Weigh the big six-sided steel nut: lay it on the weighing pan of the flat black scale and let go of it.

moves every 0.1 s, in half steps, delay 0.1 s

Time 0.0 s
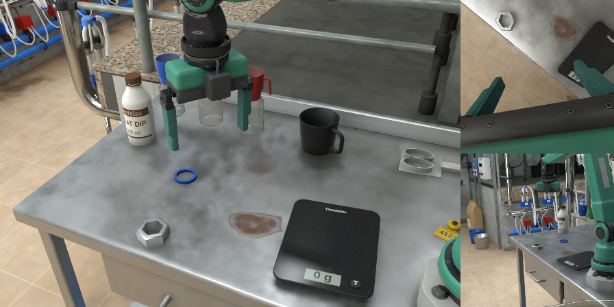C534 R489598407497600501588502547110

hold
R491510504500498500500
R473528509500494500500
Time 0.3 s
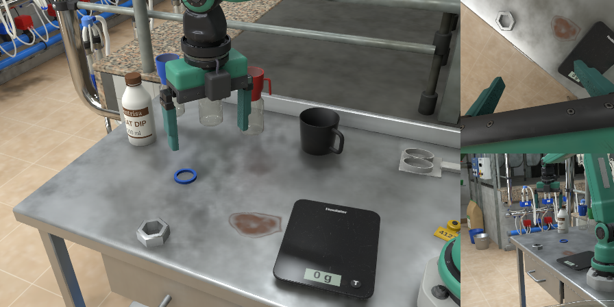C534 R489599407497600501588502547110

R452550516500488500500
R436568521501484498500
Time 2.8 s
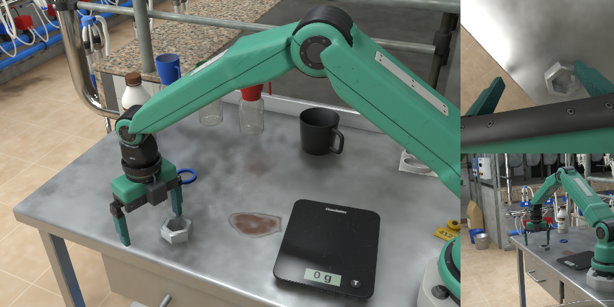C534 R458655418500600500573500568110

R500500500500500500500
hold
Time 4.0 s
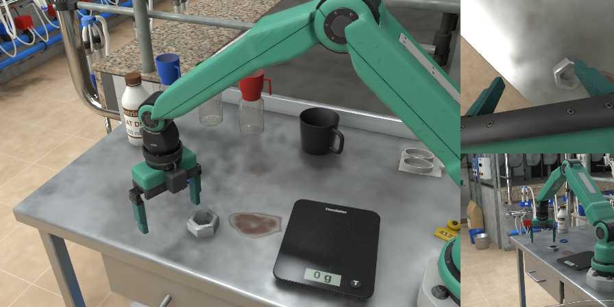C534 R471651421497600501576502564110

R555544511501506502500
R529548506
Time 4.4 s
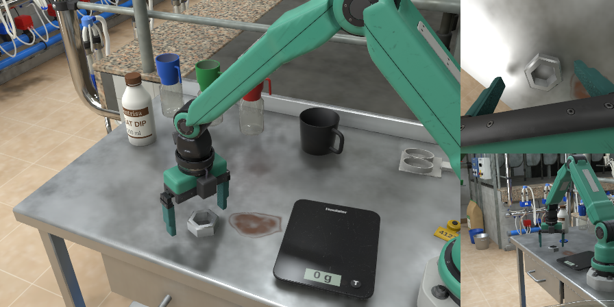C534 R480657423495600502579502562110

hold
hold
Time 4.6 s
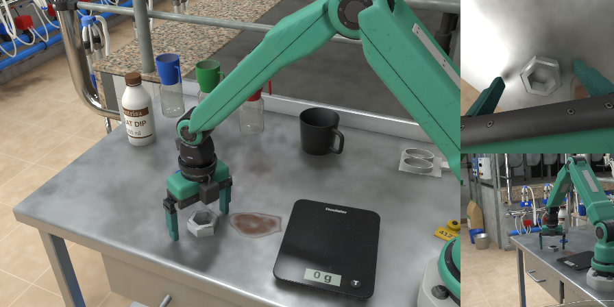C534 R480660423495600502579502562110

hold
hold
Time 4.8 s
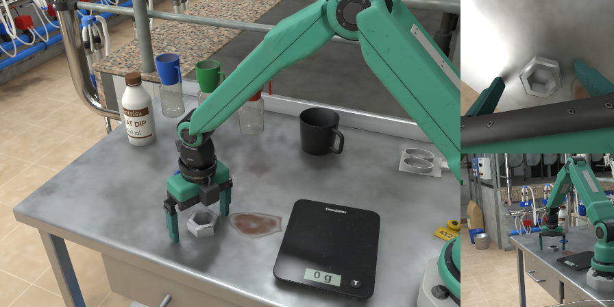C534 R480660423495600502579502562110

R500500500500500500460
R500500500500500500460
R500500500500500500460
R500500500500500500460
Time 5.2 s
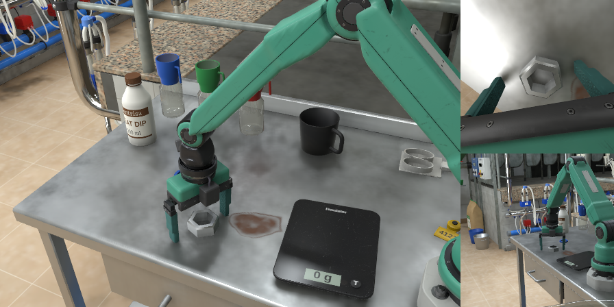C534 R480660423495600502579502562096

R500500500500500500460
R500500500500500500460
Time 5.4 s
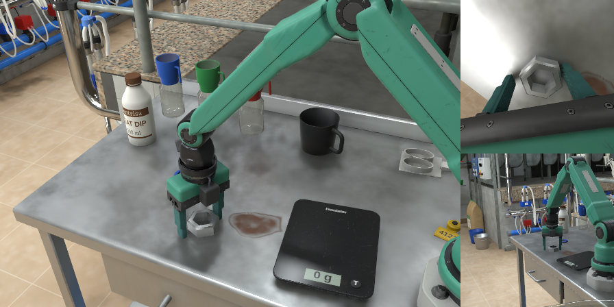C534 R480660423495600502579502562058

R500500500500500500490
R500500500500500500490
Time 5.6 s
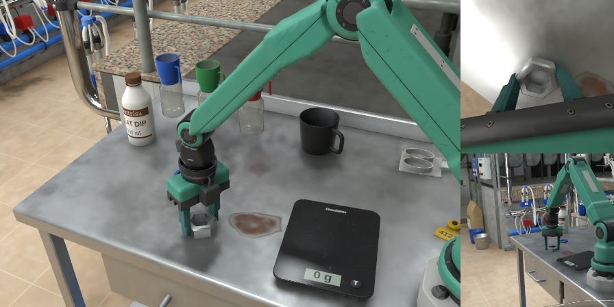C534 R480660423495600502579502562055

R502486501500500500490
R506460500
R526434495500502500500
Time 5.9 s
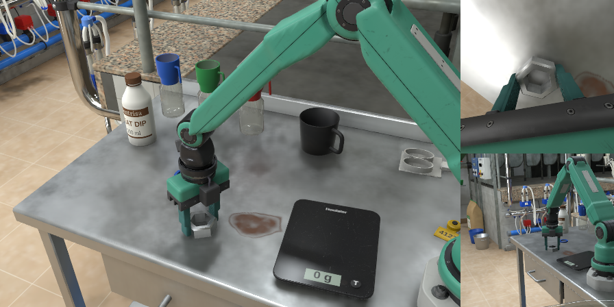C534 R481659423495600502579502562055

R557422489500504500500
R590430484500506500500
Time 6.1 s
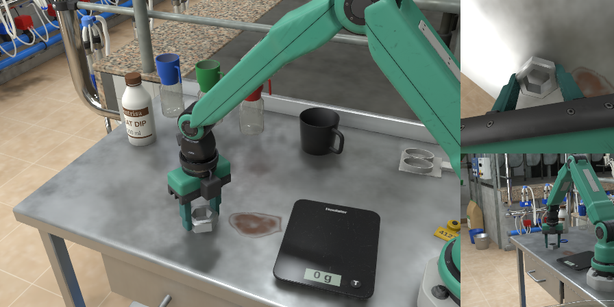C534 R483653422495600502579502561055

R614448478500508500500
R627466476500510500500
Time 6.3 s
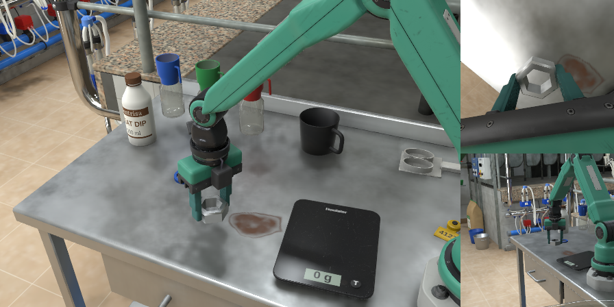C534 R491647421495600503580503560055

R635480472499512498500
R637488472499512498500
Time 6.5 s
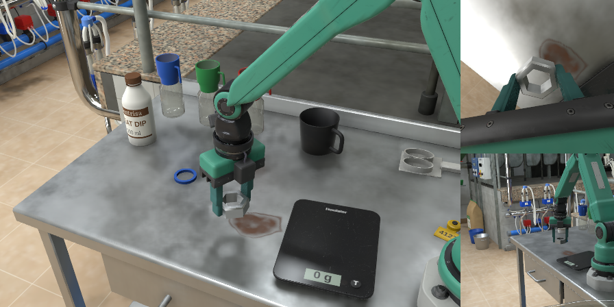C534 R499645419495600503581503558055

R639496471499512498500
R635502472500514500500
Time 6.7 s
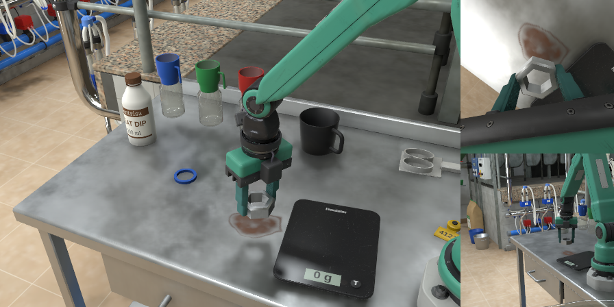C534 R514643416495600503584502554055

R627508471500516500500
R608516472500514500500
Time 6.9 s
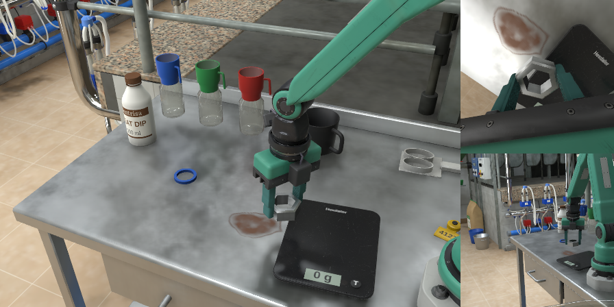C534 R526644414495600503586502551055

R585524478499512498500
R556524485
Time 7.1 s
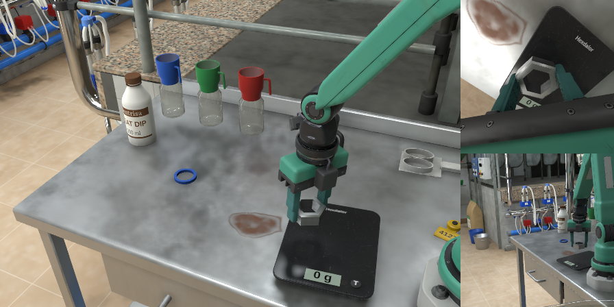C534 R535645411495600503588503547055

R529516494500504500500
R511506497500502500500
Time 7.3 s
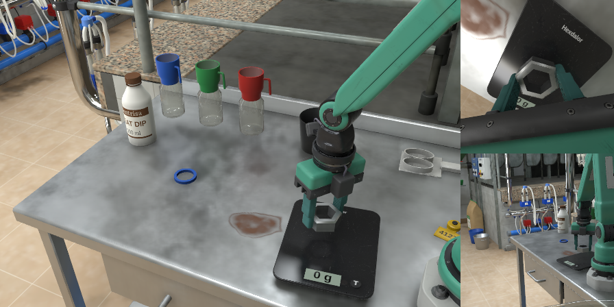C534 R540647410496600503589502545055

hold
hold
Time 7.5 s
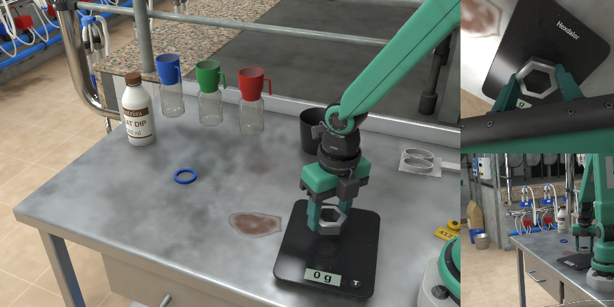C534 R540648410496600503590502544055

hold
R499516502
R499532502
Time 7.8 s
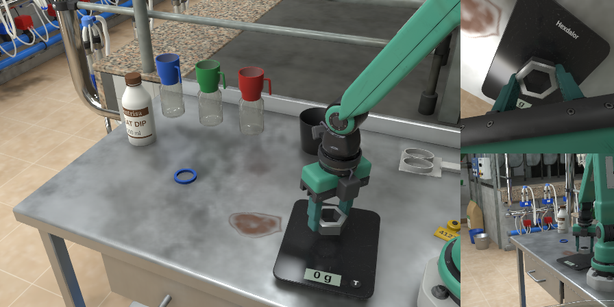C534 R540648410496600503590502544055

R500538500
R500536500
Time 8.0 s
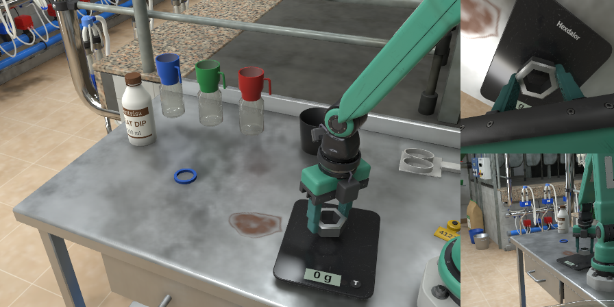C534 R540651410496600503590502544055

R500526500
R500518500
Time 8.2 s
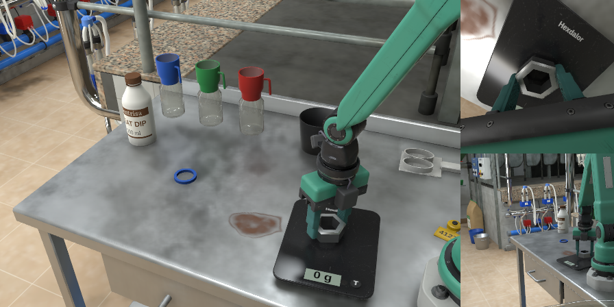C534 R540654410496600503590502544055

hold
hold
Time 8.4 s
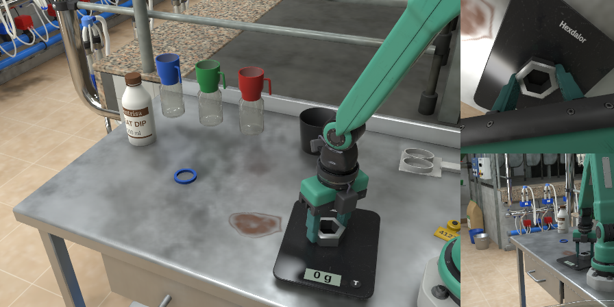C534 R540655410496600503590502544055

hold
R500502500500500500540
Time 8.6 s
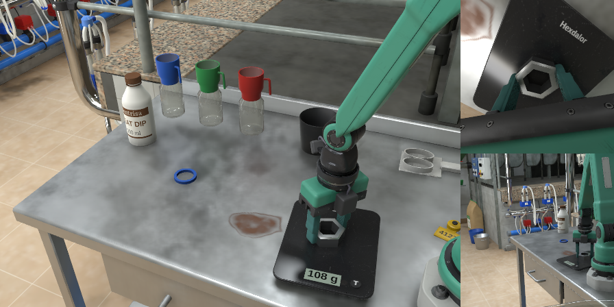C534 R540656410496600503590502544055

R500502500500500500540
R500502500500500500540
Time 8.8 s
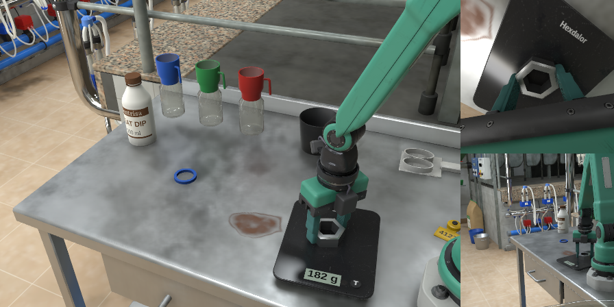C534 R540656410496600503590502544057

R501502498500500500540
R501500498500500500521
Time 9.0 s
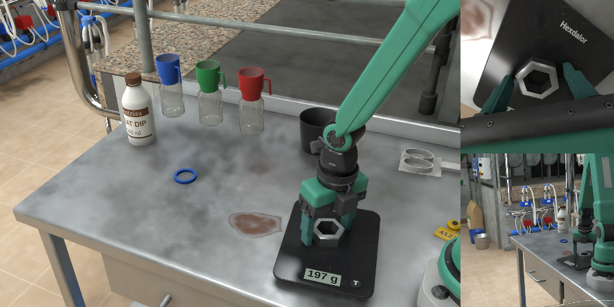C534 R540656410496600503590502544095

hold
R500500500
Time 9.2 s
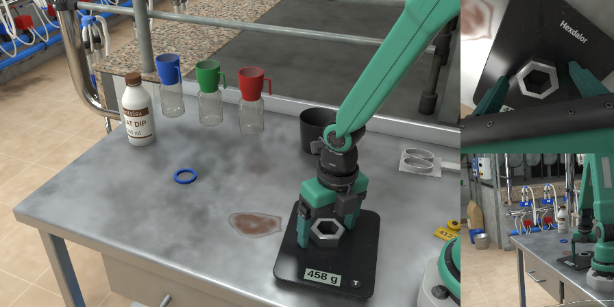C534 R540656410496600503590502544110

hold
R500496500
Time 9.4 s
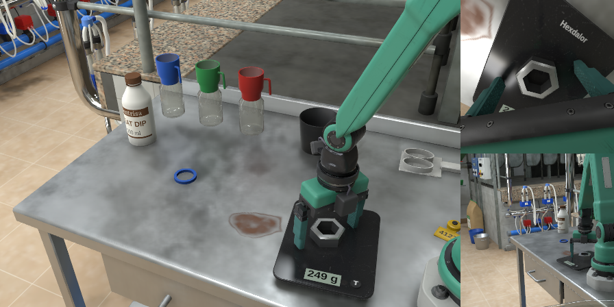C534 R540656410496600503590502544110

R500478500
R500452500501500502500
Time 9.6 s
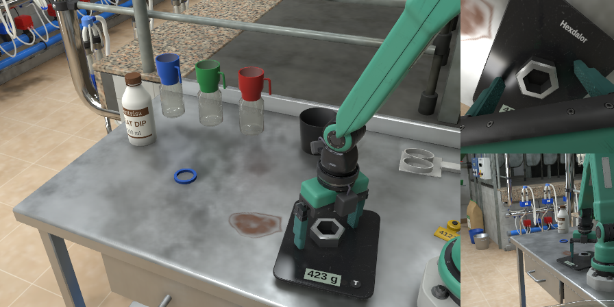C534 R540655410496600503590502544110

R499426502505500505500
R499408502506500508500
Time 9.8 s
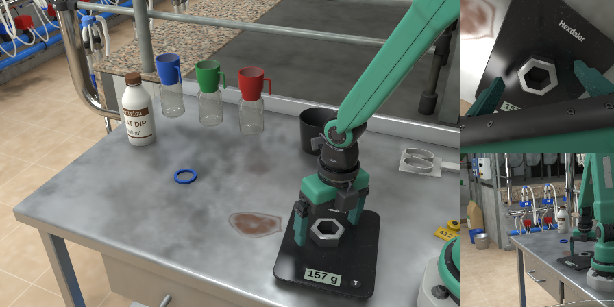C534 R540651410495600503590503544110

R497404503507500510500
R497408503509500511500
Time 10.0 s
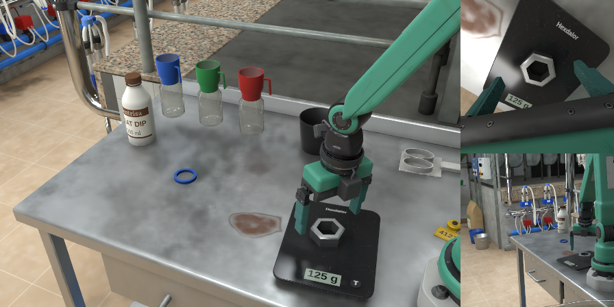C534 R540643410493600506589504544110

R497422503509500513500
R497436503507500510500
